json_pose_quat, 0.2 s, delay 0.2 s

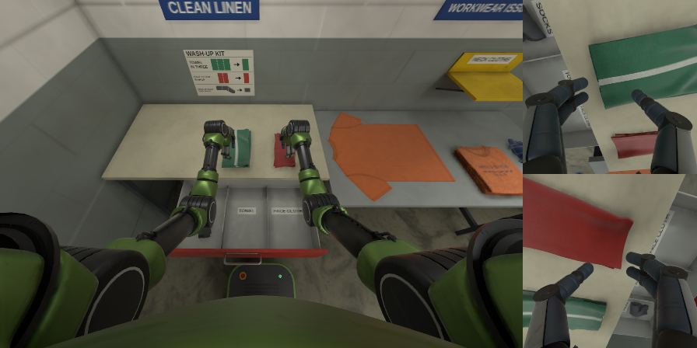R 720 -127 969, 0 0 -100, -95 -31 0, 46, tips 0 -32 145, 12 31 147, -12 31 147. L 715 174 969, -1 -1 -100, 97 -26 0, 61, tips 0 40 145, 12 -39 147, -12 -38 147. Base. Camera 106 1 1707, 53 0 -85, 1 -100 0
{"right": {"position": [0.720, -0.127, 0.969], "rotation": [0.000, -0.811, 0.586, 0.002], "gripper": 0.046, "thumb": [0.000, -0.032, 0.145], "index": [0.012, 0.031, 0.147], "middle": [-0.012, 0.031, 0.147]}, "left": {"position": [0.715, 0.174, 0.969], "rotation": [0.003, 0.794, 0.608, -0.006], "gripper": 0.061, "thumb": [0.000, 0.040, 0.145], "index": [0.012, -0.039, 0.147], "middle": [-0.012, -0.038, 0.147]}, "base": [0.000, 0.000, 0.000]}

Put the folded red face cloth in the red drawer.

{"right": {"position": [0.720, -0.126, 0.969], "rotation": [0.000, -0.811, 0.585, 0.001], "index": [0.012, 0.031, 0.146], "middle": [-0.012, 0.031, 0.146]}, "left": {"position": [0.723, 0.170, 0.969], "rotation": [0.005, 0.788, 0.615, -0.003], "gripper": 0.062, "index": [0.012, -0.038, 0.147]}}
